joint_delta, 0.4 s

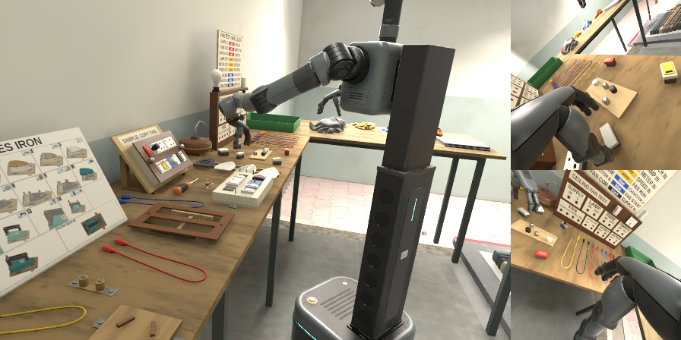R joints 8 40 0 121 45 -84 5, 540 -302 231, -2 0 -100, 94 34 -2, 96, tips 17 -13 122, 29 106 123, 6 107 125, -18 107 121. L joints 43 40 -39 66 87 -64 -57, 647 209 77, -1 1 -100, -32 95 1, 72, tips 17 -2 123, 28 -91 125, 6 -91 124, -13 -40 67. Torso joints 760. Base. Camera -713 1158 463, 76 -58 -30, -60 -80 6

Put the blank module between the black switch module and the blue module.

R500500500499500500500500t500500500i500500500m500500500r500500500 L498495499492498505494493t500495500i500504500m500504500r500500499
